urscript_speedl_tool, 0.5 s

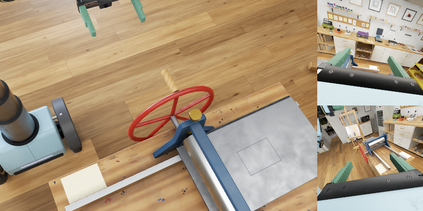R -538 762 315, 96 28 8, 8 2 -100, 110. L -55 603 512, 40 13 -91, -91 -1 -41, 110. Camera 2082, 6 89 45, 100 -7 0

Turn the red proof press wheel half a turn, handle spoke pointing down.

speedl(in_tool([0.000, 0.000, 0.000, 0.00, 0.00, 0.00]), a=5) # right
rq_move(0) # right
speedl(in_tool([-0.046, -0.032, -0.005, 0.02, -0.13, 0.02]), a=5) # left
rq_move(14) # left
